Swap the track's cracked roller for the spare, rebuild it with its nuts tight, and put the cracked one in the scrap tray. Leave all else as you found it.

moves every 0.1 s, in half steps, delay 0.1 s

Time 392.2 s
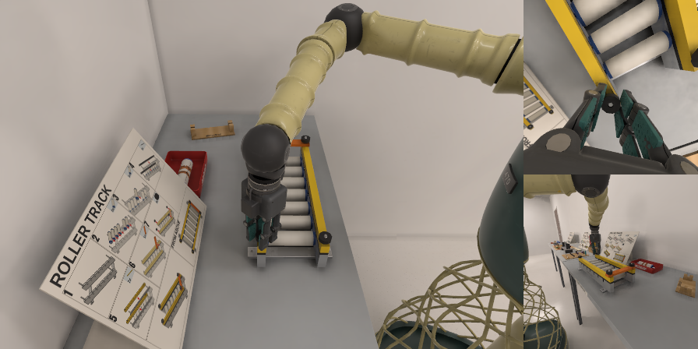C539 R505640368500600500573500432026e556559475

R500498500500542500500e500504500
R500498500500582500500e499506498
R500498500498596499500e501502502
R500498500498598499500e501500502
R500498500498600499500e501502502
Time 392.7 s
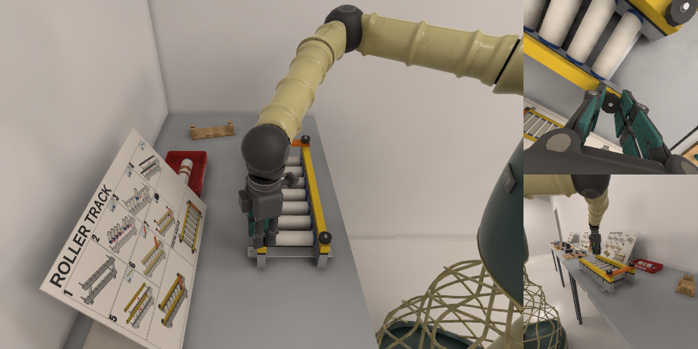C539 R505641368500600500523500403025e556560475

R500498500498600499500e501504498
R500498500498600501500e500502500
R500498500498602501500e503504505
R500498500498602501500e503502505
R500498500498604501500e502504501
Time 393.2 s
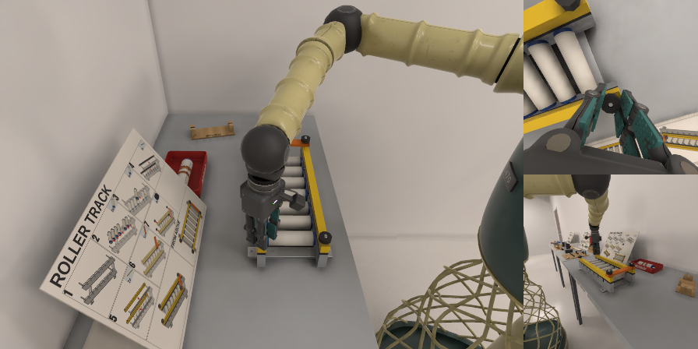C539 R505641368500600501434500425025e556560475

R500498500498604501500e500502500
R500498500499604502500e501504502
R500498500499604502500e503502505
R500498500499604502500e503504505
R500498500499602502500e503500505
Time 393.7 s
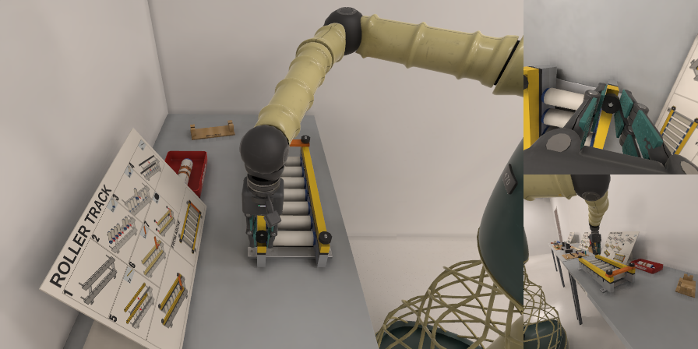C539 R505641368501600501401501513025e556561475

R500498500499604502500e503500505
R500498500499604502500e501504502
R500498500499604502500
R500498500499604502500e501504502
R500498500499602502500
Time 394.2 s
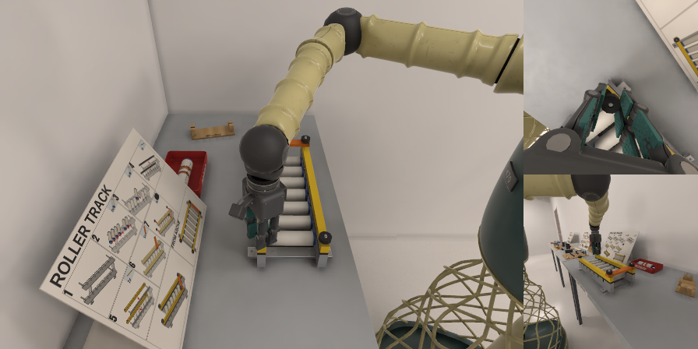C539 R505641368501600500447500585025e556561475

R500498500499602502500e501506502
R500500500500604500500
R500498500500604500500e501504502
R500498500499604502500e501508502
R500498500499604502500
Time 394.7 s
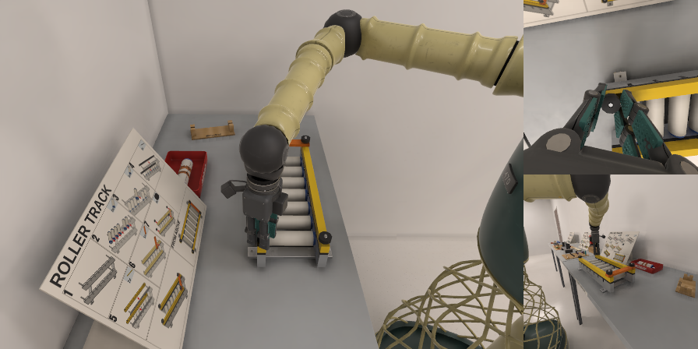C539 R505641368501600500549500587025e556563475

R500498500499604502500e499500502
R500498500499604502500e501506502
R500498500499602502500e501504502
R500498500499572502500
R500498500499530502500
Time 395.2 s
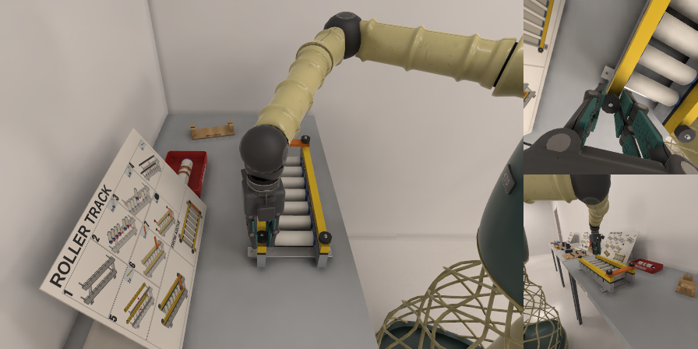C539 R505641368501600500599499517025e556564476

hold
hold
R500498500499500502512
hold
hold
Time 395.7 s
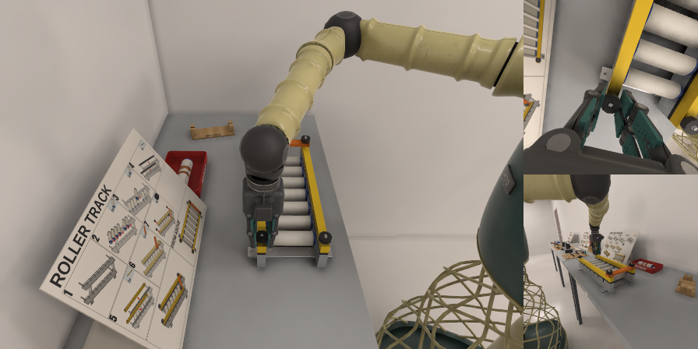C539 R505641368501600500600499504030e556564476

R500500500500500500500
R501502498500488500500
R501500498500448500500e498500499
R500498500500412500500e500502500
R500500500502398501500e499500502
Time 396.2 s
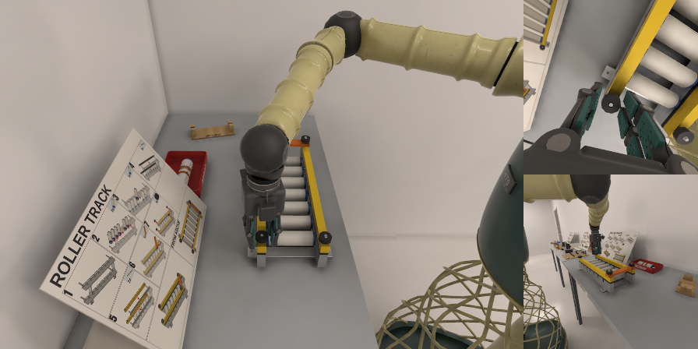C539 R505640368500600499596500530037e556563476

R502502501502398501500e499500498
R501500498500396500500e498498499
R500500500500396500500e499496498
R500500500502398501500e498496499
R500498500502396501500e499496498
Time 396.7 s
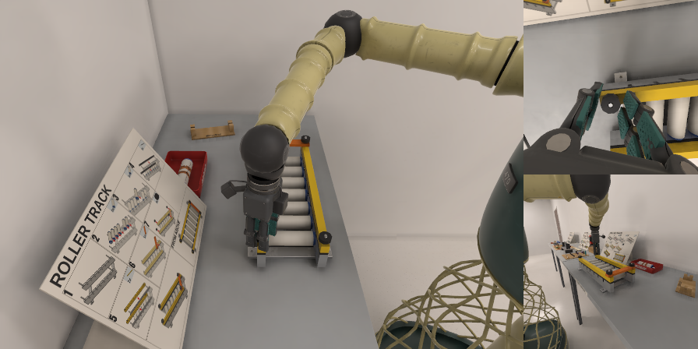C539 R505641368500600500529500596037e556563476

R501498498501396498500
R500500500501396498500e499492498
R500500500502398501500e499500498
R500500500502398501500e499502498
R500498500500396500500e501496502
